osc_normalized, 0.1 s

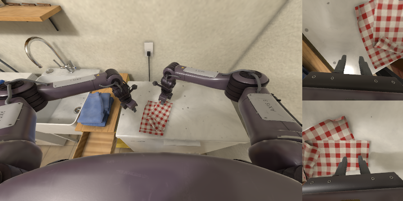R 535 -90 919, 2 4 -100, 88 -48 0, 30. L 461 127 940, 3 -13 -99, -64 -76 8, 35. Base. Head 0 56. Camera 128 1 1543, 55 0 -83, 0 -100 0

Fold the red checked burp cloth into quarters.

[0.068, 0.005, -0.022, 0.006, -0.003, -0.027, 0.45, 0.062, 0.014, -0.003, -0.007, 0.008, 0.105, 0.36, 0.000, 0.000, 0.000, 0.000, 0.000]
